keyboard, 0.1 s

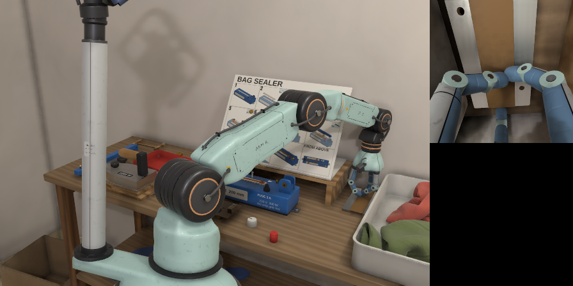R 481 644 1235, -5 100 -7, -42 4 91, 40, tips 0 1 136, 9 8 143, -61 36 147. Base. Camera 665, 0 35 94, 100 1 0

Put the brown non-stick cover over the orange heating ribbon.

> a1 s3
